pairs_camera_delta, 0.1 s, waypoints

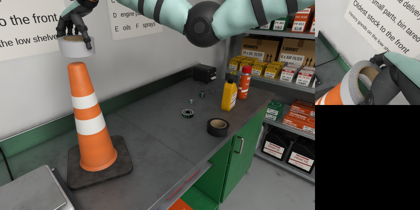R -275 -209 642, -5 85 52, -88 -28 38, 96, tips 16 -11 123, 26 110 121, 5 111 125, -16 108 121, -40 101 104. Base. Camera 645, -3 -87 -48

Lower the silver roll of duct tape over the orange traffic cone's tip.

position x=-6 y=+20 z=-13 rotation rx=-0.7 ry=-0.4 rz=-2.4 grip=-5 thumb thumb_x=-3 thumb_y=+20 thumb_z=+2 index index_x=+0 index_y=-14 index_z=+4 middle middle_x=-1 middle_y=-20 middle_z=+3 ring ring_x=+2 ring_y=-13 ring_z=+3 little little_x=+0 little_y=-1 little_z=+0 | base forward=+0 left=-1 turn_left=+0.1
